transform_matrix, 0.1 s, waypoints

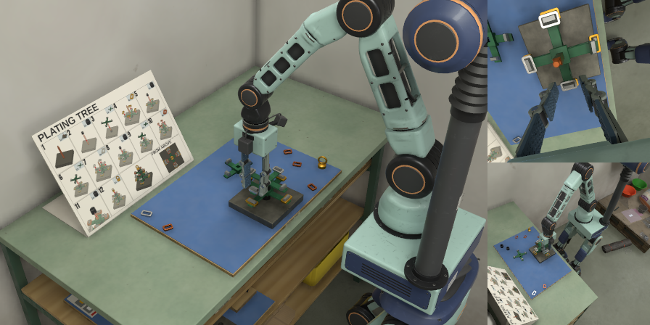R 425 52 119, 0 1 -100, -100 0 0, 42. Base. Camera -315 1052 1156, 48 -62 -61, -79 -61 0
matrix: -0.003 -1.000 -0.001 0.425 -1.000 0.003 0.005 0.052 -0.005 0.001 -1.000 0.119; gripper: 0.042
base: 0.000 0.000 0.000

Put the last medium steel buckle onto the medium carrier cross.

matrix: -0.003 -1.000 0.006 0.435 -1.000 0.003 -0.002 0.059 0.002 -0.006 -1.000 0.142
base: 0.000 0.001 0.000
